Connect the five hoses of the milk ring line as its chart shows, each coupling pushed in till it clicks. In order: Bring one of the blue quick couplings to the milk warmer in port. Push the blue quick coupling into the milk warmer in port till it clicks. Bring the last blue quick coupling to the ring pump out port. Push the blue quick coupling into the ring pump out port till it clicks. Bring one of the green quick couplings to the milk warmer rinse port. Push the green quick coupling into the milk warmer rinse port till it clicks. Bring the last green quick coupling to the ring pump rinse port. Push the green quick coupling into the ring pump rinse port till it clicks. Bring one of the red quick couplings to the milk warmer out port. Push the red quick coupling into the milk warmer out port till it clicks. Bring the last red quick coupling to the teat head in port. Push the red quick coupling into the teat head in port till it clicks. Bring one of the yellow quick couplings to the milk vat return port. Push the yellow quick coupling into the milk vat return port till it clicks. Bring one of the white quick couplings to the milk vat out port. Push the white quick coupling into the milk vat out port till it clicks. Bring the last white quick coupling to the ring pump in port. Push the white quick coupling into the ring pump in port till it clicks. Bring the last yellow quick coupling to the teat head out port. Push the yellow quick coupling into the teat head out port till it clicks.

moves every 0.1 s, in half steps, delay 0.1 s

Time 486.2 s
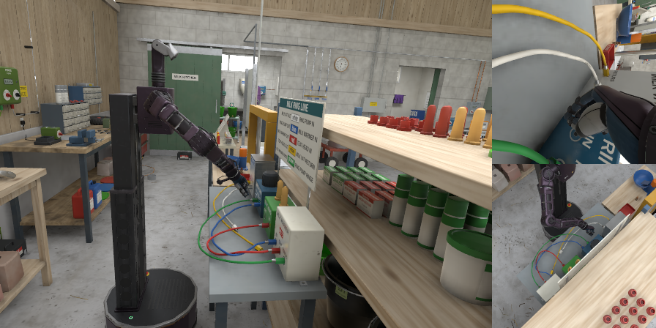C515 R507633609563575479502526597000t513539602i521544605m504542604r492533553l482533548e459557544

R499498501t500501500i498495498m500498499r500501499l500501500
Rt500502499m500497499r500500498l500501499
Rt500501499i499497499m500498499
Rt500503499i499497499m500498499r500500498l500500499
R489482500500504500500t500501500i499499500m500500499l500500499
R475458497503508500500t499493501i501506501m500508501r500501500l501500500
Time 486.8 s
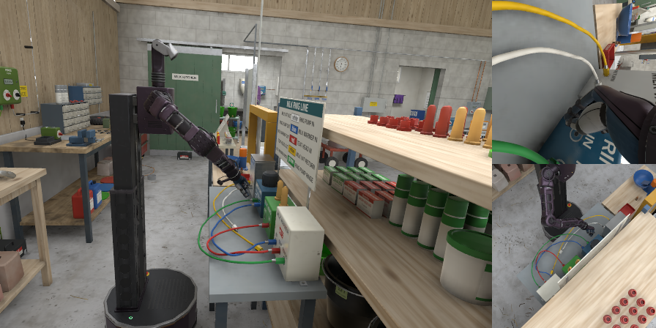C515 R507633609563575479502525597000t513537604i521543606m505541605r492534554l482533549e459557544

R467446488507516499500t499485501i501513500m500515500r500500502l500500501
R467456473510528498500t499483500i500515499m500516500
R473468465513536498500t500487500i499513499l500500501
R477474458514538500500i499507499r500500501l500500501
R478482451516538498500
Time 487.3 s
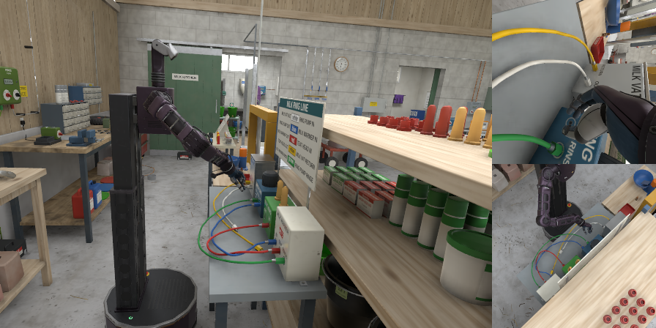C515 R501623604559576473519519596023t512522604i520557606m505557605r492534555l482533549e453556536

R480488444516540498500t500499500
R480494435516540498500
R484496428514538500500
R485500424513538498500
R485502424513540498500e459480465
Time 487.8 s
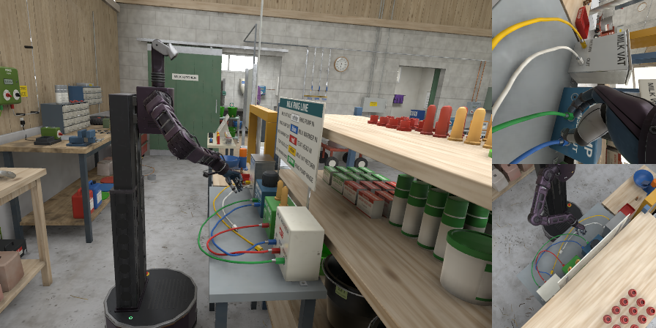C515 R496620588549580466550506587027t513519604i520559605m505559605r492534555l482533550e441556526

R484502425516540498500
R485500424516540498500
R485500421514538500500
R485500421514538500500
R485500424514538500500
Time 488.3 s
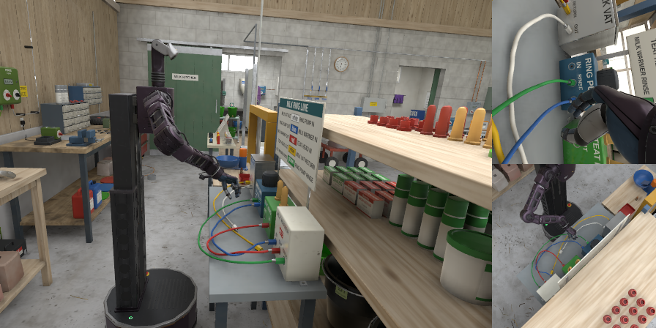C515 R492621569537585462576496565027t513519604i520559605m505559605r492534555l482533550e431550518

R485500424514540500500
R487500431513536498500
R488500441510530498500
R493500462507520499500
R497500483
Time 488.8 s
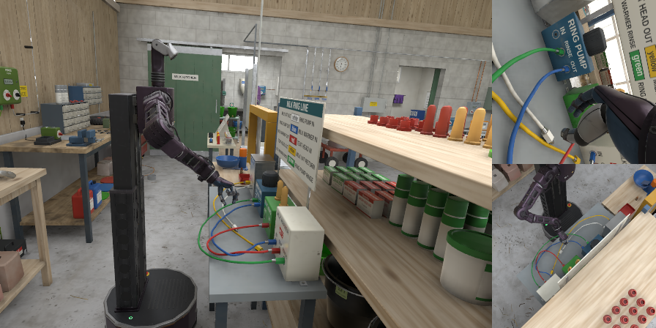C515 R488621550526589462592489538027t513519604i520559605m505559605r492534555l482533550e424544513

hold
hold
R509526506490502499500
R518552507483506494500
R523564500483506494500e526560531
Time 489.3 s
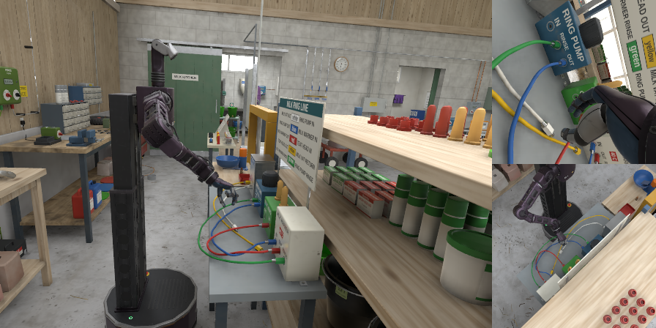C515 R489624548525588459594489534027t513519604i520559605m505559605r492534555l482533550e425549515

R521560490487504496500e520544525
R518552481
R514546477
R512540470
R514532472
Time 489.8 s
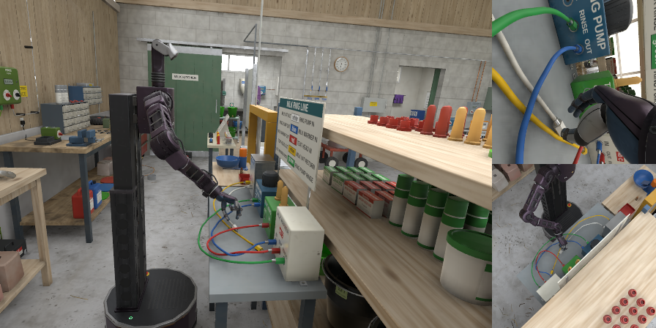C515 R493637544526584452594489532027t513519604i520559605m505559605r492534555l482533550e428556520

R518522481
R523512497
R520512505
R513516507
R507514504
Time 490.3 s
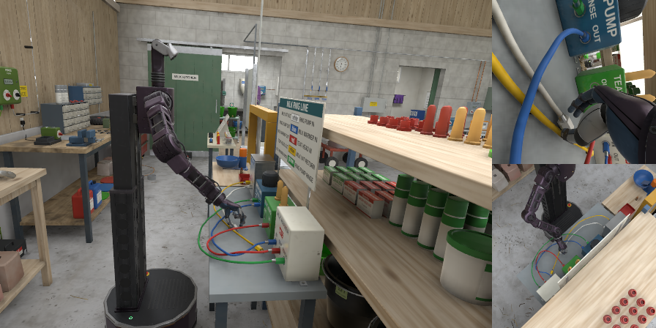C515 R498643541526584452594489532029t510518604i520559605m505559605r492534555l482533550e430560523

Rt504502500
Rt506503501
Rt507504501
Rt508505501
R499496504t509505500
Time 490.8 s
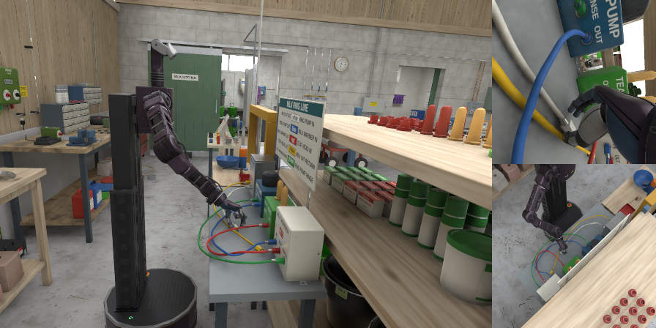C515 R498643542526584452594489532030t508517604i520559605m505559605r492534555l482533550e430560523

R490472516t510506500
R476440527506498500500t509505500
R458412529511498503500t502501500
R449404523516498504500t497498500
R453416516516498504500t495497500
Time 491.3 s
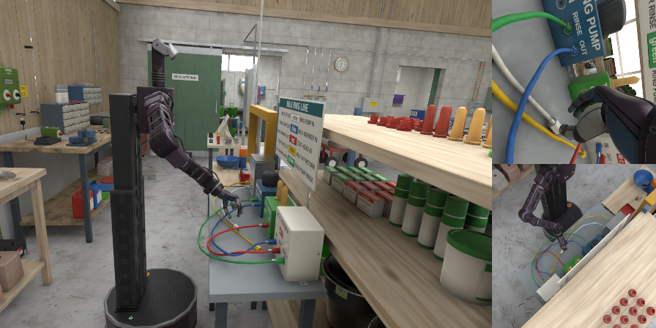C515 R493631546525587457594489532024t517522605i520559605m505559605r492534555l482533550e428553518

R469442512510498504500
R486472506506498503500
hold
hold
hold
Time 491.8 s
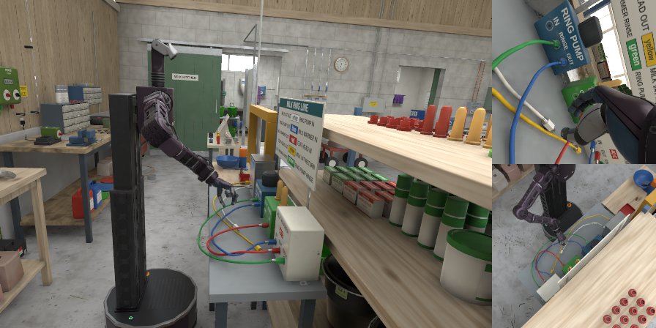C515 R487621548524590463594489533027t513520605i520559605m505559605r492534555l482533550e423543513

R510522510491496497500
R520546514483490494500
R527560510483490494500e526554528
R525562500486492494500e520546525
R523556488e516536521
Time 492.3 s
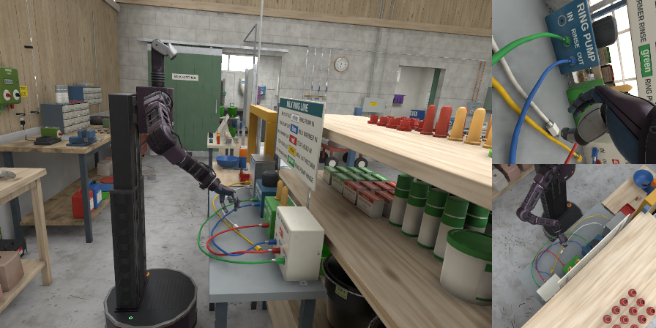C515 R492631549529585455591489539027t513520605i520559605m505559605r492534555l482533550e427552517

R517552480
R517542472
R518534470
R521522484
R523514497
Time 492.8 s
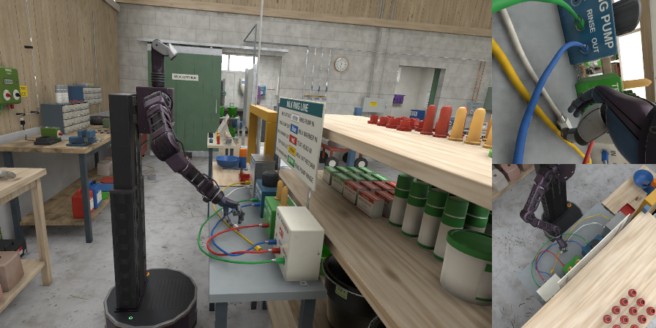C515 R496641543530584455591489540027t513520605i520559605m505559605r492534555l482533550e429557520

R520514505
R513516507
R506512506
hold
hold
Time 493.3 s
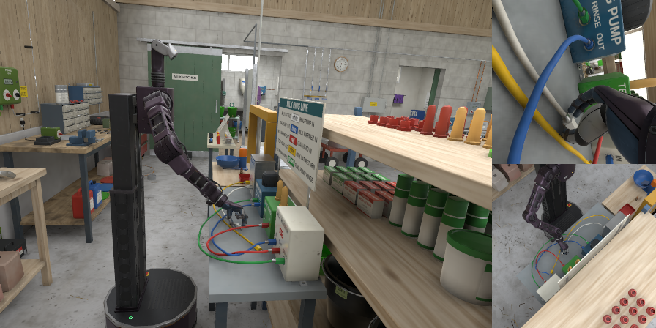C515 R500644543530584455591489540027t511519604i520559605m505559605r492534555l482533550e431560523

R494504500t502506500i500495500m500496500
R492504500
R492504500m500496500
Rt501505500i501493499m500495500
Rt501504500
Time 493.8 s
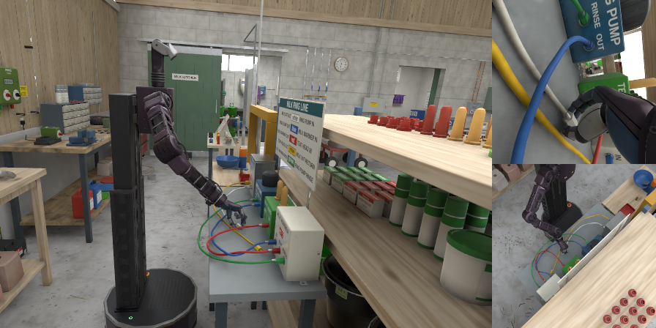C515 R499644543530584455591488540020t512524604i519557606m505555605r492534555l482533550e430560523

Rt501500500i501493500m500501500
Rm500501500
Ri500493500
R496504499t501509498i499495498m500496499
R496500499499498501500t502522493i498489496m500490496r500500498l500500498
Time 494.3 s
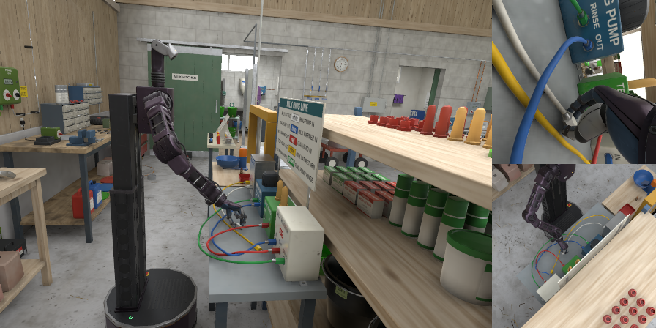C515 R499643543531584455591488540019t512524605i520554607m505555606r492534555l482533550e430560523

R497480503497490503500t504532486i498483493m499485493
R502458510493482504500t504533484i498482493m499484493r500500497l501500498
R506446517489472503500t503525490i498486495m499487495l501501498
R504450521487464504500t502522491i497488495m500488495r500500498
R504458524487462504500t503523490i497487495m499487494r500500498l500500498
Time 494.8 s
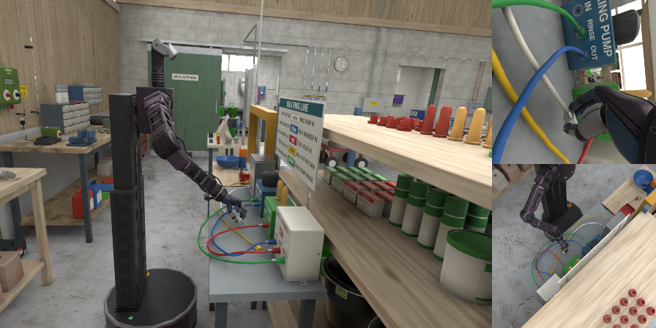C515 R500636545535582455584493553013t513528604i521552606m505553605r492534552l482534547e430555520

R506468525487462504500t503527488i497485494m499486493r500500498l500500498
R506478528486460503500t504530485i497484493m499484492r500500498
R506484531486458503500t504531484i496483493r500500498l500500498
R503486534487460504500r500500498
R505486532487460504500l500501498
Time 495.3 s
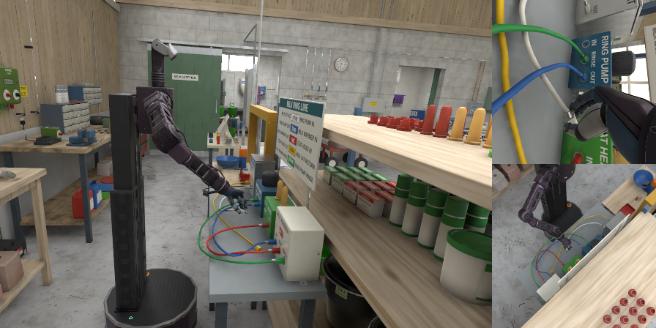C515 R502630552548578460562503579012t513528604i520552605m505553605r492534550l482534545e431549517

R505488532487460504500
R506488534486460506500r500501499
R505488538486460506500
R503486548487460504500
R502488566487464504500e550476521
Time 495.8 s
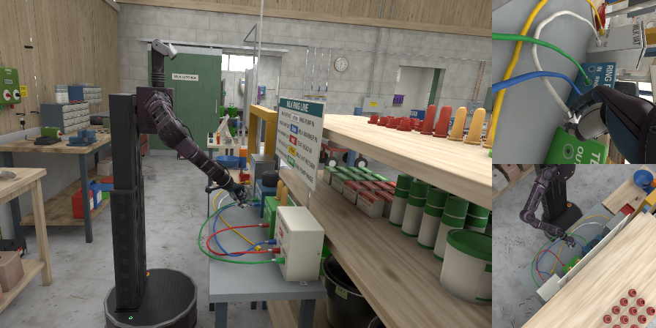C515 R503626562558576470528516595012t513528604i519553606m505553605r492535548l482535543e437544519

R499490586487466504500t503530485r499501499e561480532
R497492606490472504500
R495494619493478504500
R493500625494482503500
R493506625496486501500
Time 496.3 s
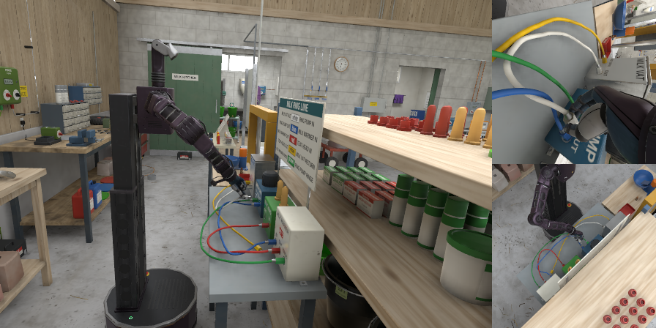C515 R503625584562575477507524597013t510528604i519552605m506554605r491535547l482535543e450542526

R495518619
R500528606499498501500t509531485i498485494m498482492r500501500e546540576
R515534573e535534565
R529532537t512531485e522524546
R524522513e509514523
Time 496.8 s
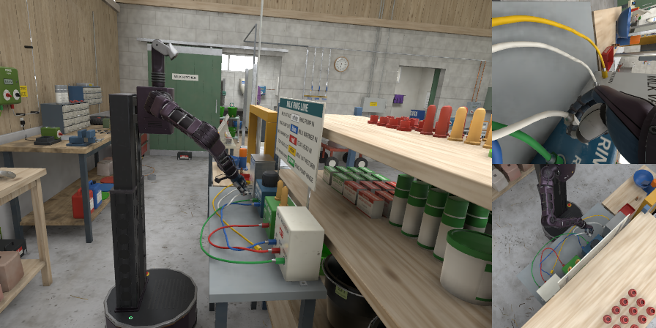C515 R505631607562575479501526596012t507527604i519550605m502554605r491536547l482535543e462550544

Re503504508
hold
Rt508533483i498487494m503484492
hold
R501498501
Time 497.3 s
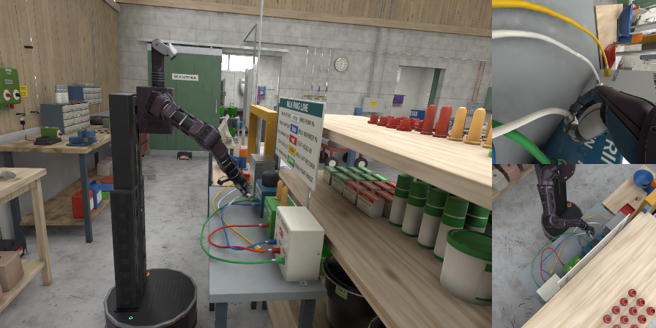C515 R507633608562576479501526597012t512526604i519548605m502552604r491536547l482535543e464551547

Rt506533484i499489495
hold
hold
hold
hold
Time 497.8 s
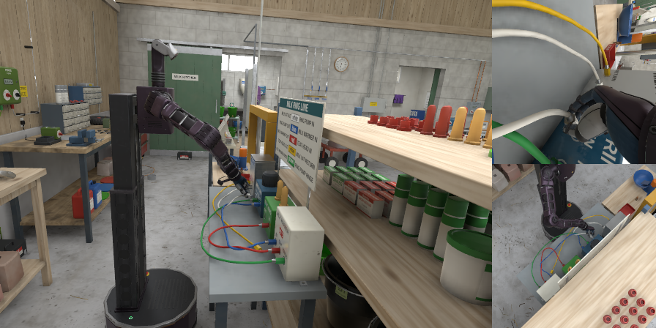C515 R507633608562576479501526597011t512526605i520547604m504552604r491536547l482535543e464551547

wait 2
R501498501501504496500
R504500501500508492500
R506500503500510489500
R506498503501510490500
Rt505534482i498491496
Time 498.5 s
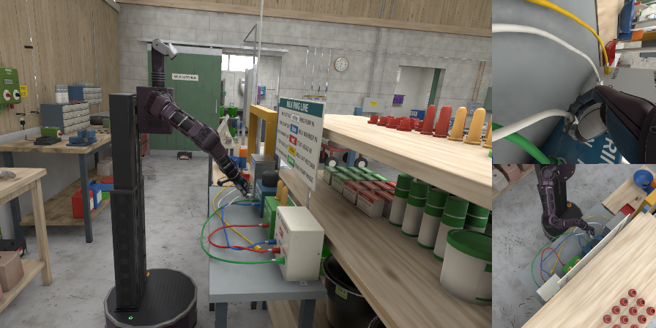C515 R508633608565573477505526597011t512526605i520547604m504552604r491536547l482535543e462554547

hold
hold
R503502500500502497500
R507502501499504496500t506533483
R511502503
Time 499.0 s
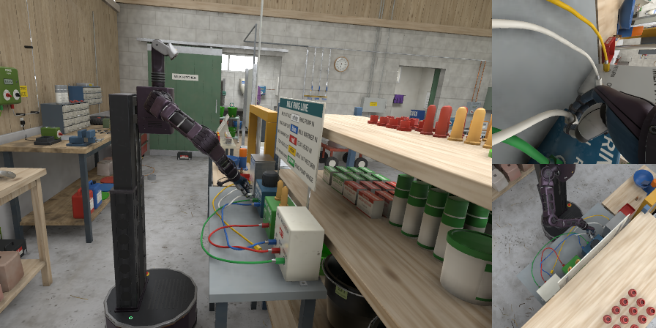C515 R509633608566571476508525597011t511527604i520547604m504553605r491536547l482535543e461555547

R516498504
R517498503
R517498503
R518498501
R520498500
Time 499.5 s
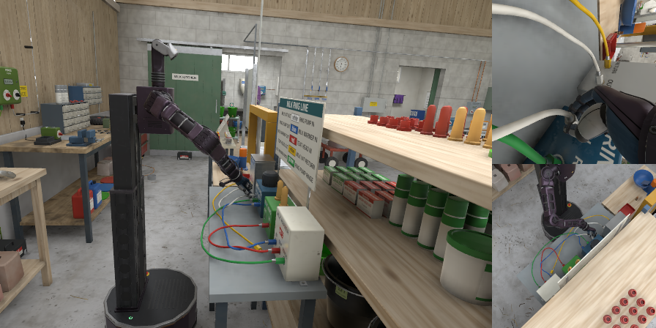C515 R512634609567570475509525596011t512527604i520547604m504553604r491536547l482535543e462555549

R517498500
hold
R510498498
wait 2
R507498499t502518494i498496499m500491497
R501500499499500499500t499500500i500499500m500499500
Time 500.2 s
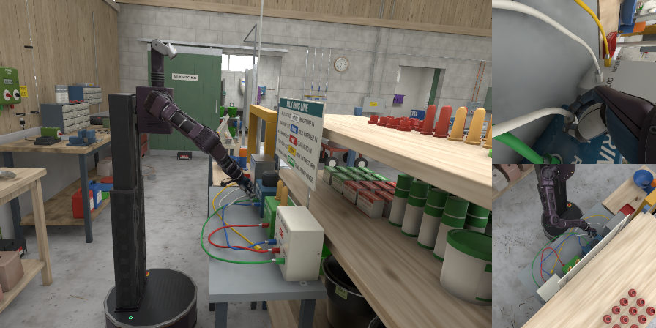C515 R514634609567570476509525596011t513527604i520547604m504553604r491536547l482535543e463555550

R491498497499494504500t500498500i500502500m500502500
R482498496499484510500t501497500i501504500m500505500
R473496496499476513500t502496499i500507500m500507500r500500501l500500501
R469494495497474514500i500507501m501504501r500500503l501498502
R472494495497478514500m501500501r500498505l500498504
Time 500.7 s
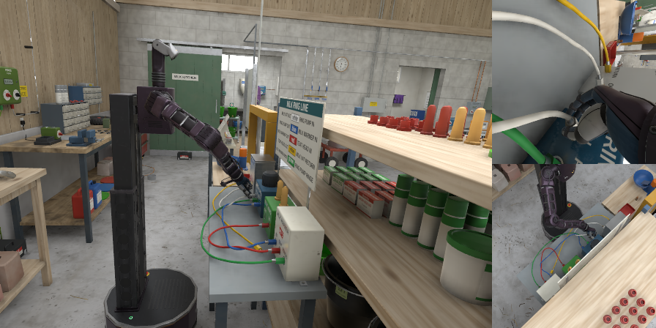C515 R511633609565574481498526596020t512521605i521551604m504557604r491536547l482535543e464551548

R480496495499482513500t499500500i499503501r500499503l500499503
Rt500501500r500498504l500500502
R497498500500496503500l500500501
Rt500501500i500501500r500499503l500500501
Rl500500501
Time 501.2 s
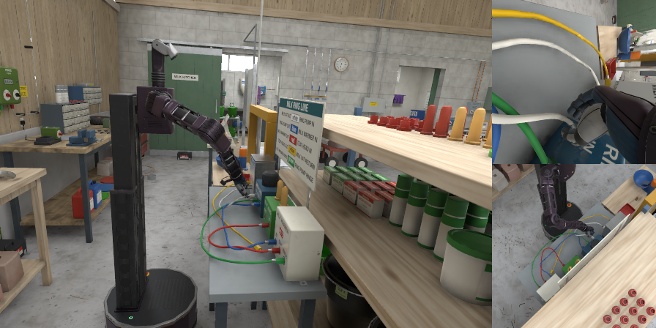C515 R507633608561578489483526595024t513520604i520557605m505557605r492534553l482533547e467545548

R496500501r500500502l500500501
R497498500t500504500i500495500m500495500l501500503
R497494497500498500500
Rt500504500i500495500m500495500
Rt500503500i500494500m500495500
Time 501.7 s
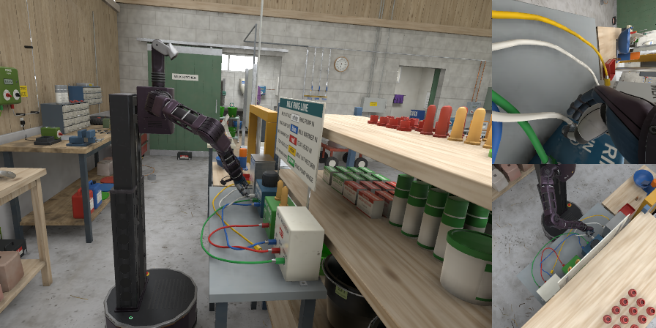C515 R507632607561579490483526595017t513524604i520553605m505553605r492533556l482533550e467544548

Rt500503500i500495500m500495500
Rt500503500i500494500m500495500
R499498501t500504501i500494500m500495500
Ri500494500m500499500
Rt500504500i500494499m500500499
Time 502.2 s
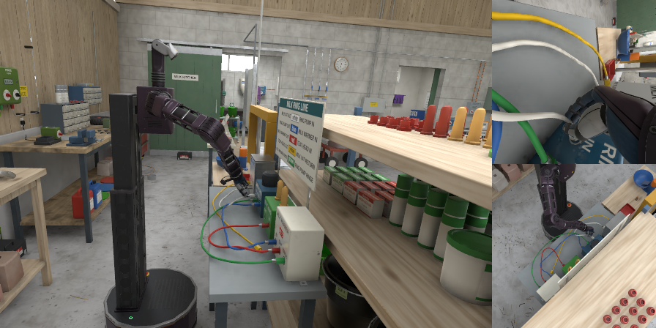C515 R506632607561579490482526595006t513528605i520546606m505548606r492534556l482533550e467544548

Rt499507499i500493498
Rt499508499
Rt499504499i498496499m500499500
R499502507t501525489i494486494m499489495r500500498l500500499
R499502516t506543471i491476487m498479487l500500498
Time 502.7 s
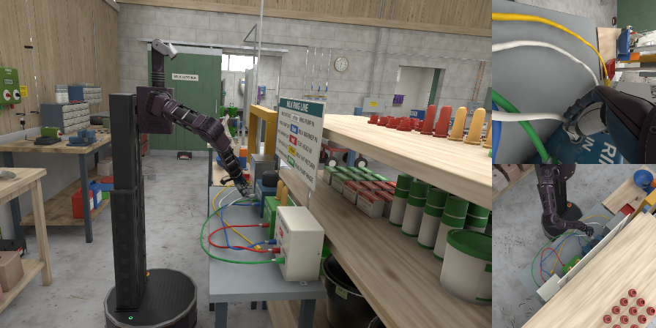C515 R506632607561579489483526595004t513529606i521544606m505547605r492534556l482533550e467544547

R506500517t509550459i491470481m498476483r500500497
R514498511t510547465i494472483m499480486l501500498
R521498507t508547466i492473484m498481487r500500498l501500498
R528498505m498481487r500500498
R537498505t506543472i491475487m498483490r500500498l500500498
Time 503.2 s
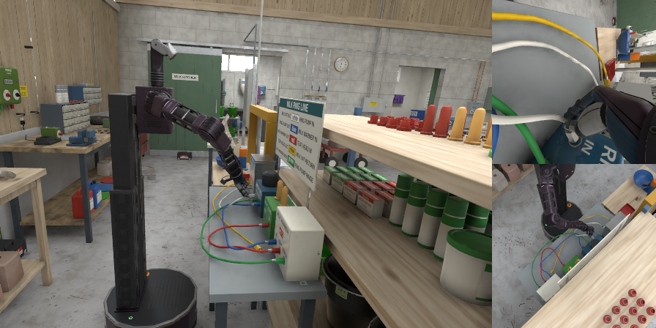C515 R506632608560579489482526595001t514530605i521544606m505543603r492533552l483533547e468544549

R542500505t504540476i491477488m499489494r500500498l500500498
R542498508t503536481i492479490m501503505r500501498
R545498508t502530485i492481491m501506506l500501499
R544500510t502531485i491480491m500504504
R537500511t501524489i491481492m500504503r500501500
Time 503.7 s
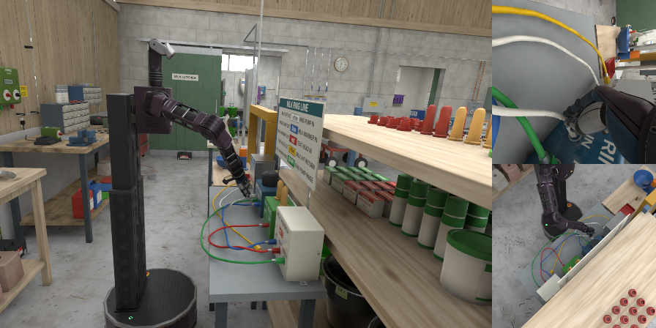C515 R509632607559580489483526595000t516536604i525547607m504531598r492534550l482534545e469542552

R518502513t499518493i491483494m500504503r500501501l500500501
R504504513t498512496i492485495m501506504
R504504513t498508498i493487496m501506504r500500502l500499502
hold
Rt499510497r500499502
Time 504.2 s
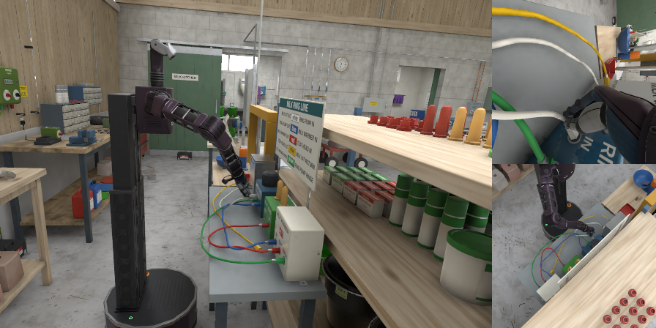C515 R508632608560579489483526595000t515534605i524546607m505536602r492535551l482534546e469543551

Rm500503501
Rl501500501
R509502506
R504498501
R507498501
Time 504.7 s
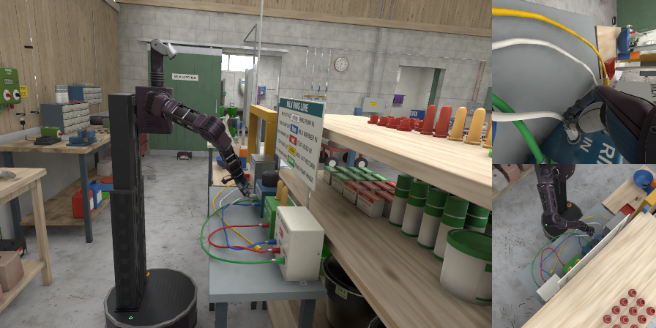C515 R508632608561579489483526595000t514533606i523545606m505538603r492534553l482533548e468543550

R514498500
R521498501
R528498503
R535500504
R541500504
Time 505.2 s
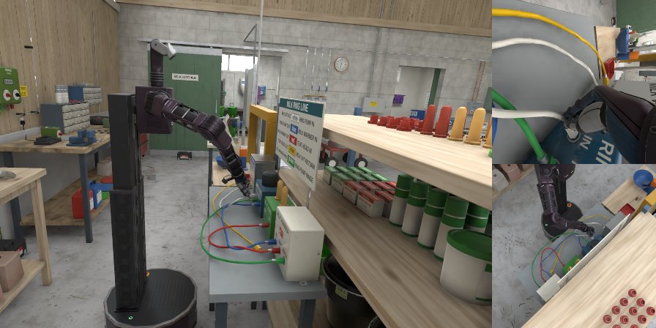C515 R508631608560579489483526595000t514533606i523546607m505539603r492534553l483533548e468542550

R547500504
R551500502500500497500
R552500504
hold
R534504505
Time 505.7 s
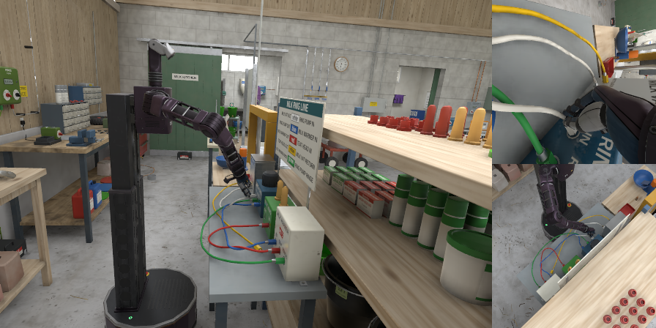C515 R510631608558580490482525595000t516535605i526548607m505538602r492534553l483533548e470540553

R513504507
R504504507
R506504506
hold
hold
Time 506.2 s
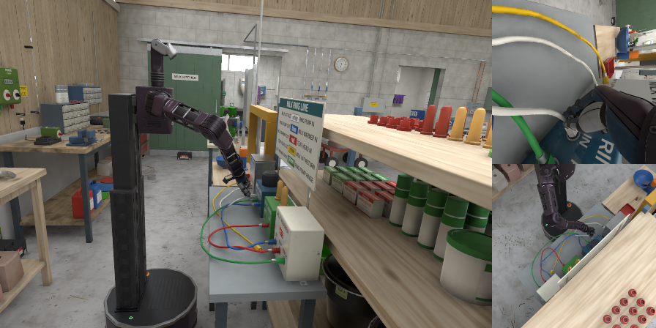C515 R509631608560580489483526595000t513534605i523546607m505538602r492534553l483533548e469541551

hold
R509502503t500508497i496490497m500503502
R506502503t500500499i498499499m501510503r500500501l500500501
R504502504t499491499i498506499m501517503r500500502
R503502503t500488500i498512500m501519503l500500502
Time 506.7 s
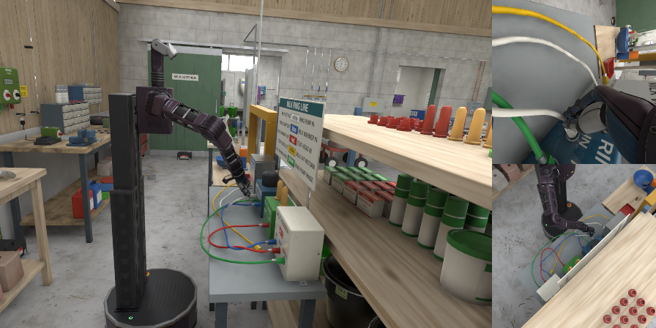C515 R509631608560579490483526595000t513533605i523546607m505540603r492534553l482533548e468542550

R496508501t500487499i498514498m500518502r500500502
R484514502t500493500i498510498m500518504
R486512503i499503499m500509502
Ri499499500m500500501
Rm500496500
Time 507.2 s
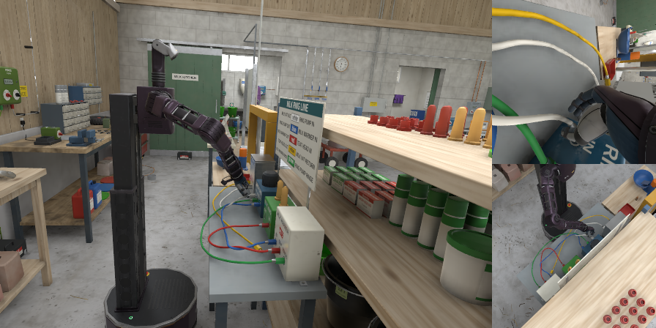C515 R507633608560579490483526595028t513521605i520560605m505562606r492534556l482533550e467544548

Ri500498500
hold
R497498500t500506500i500495500m500494500
R499494499
R500494497i500495500m500494500
Rt500505500i500495500m500494500
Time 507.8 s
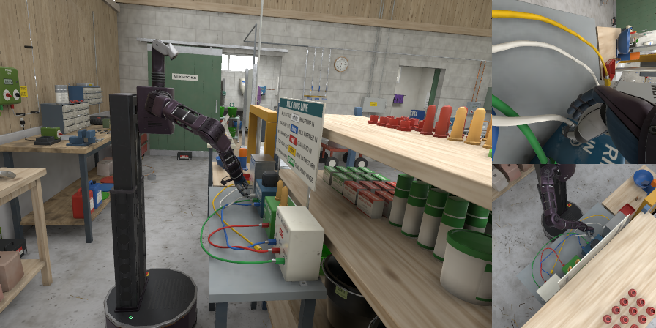C515 R507633608561579490483526595017t513524605i520555605m505554606r492534556l482533550e467544548

Rt500505500i500495500m500494500
Rt500505500i500495500m500494500
Rt500505500i500495500m500499499
Rt500506500i500495500
Rt500508499i500494500
